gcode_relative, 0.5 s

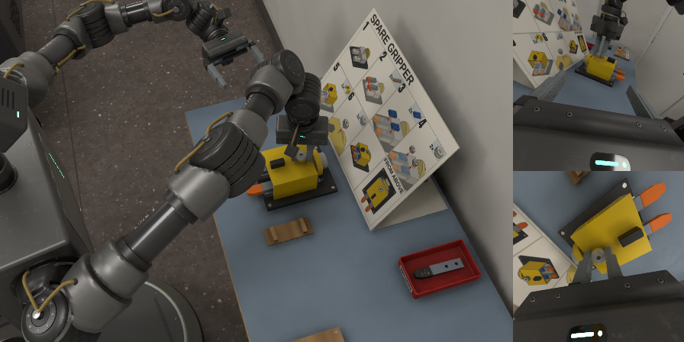R 635 -38 91, 0 0 -100, -87 49 0, 24. L 612 224 122, 10 -99 -12, -99 -10 5, 110. Base. Camera 263 -701 1190, 20 51 -84, 90 -43 -5

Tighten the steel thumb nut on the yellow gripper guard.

T1 G91 G1 X-0.5 Y0.0 Z-0.3 A-0.2 B0.0 C-62.0 S0.0
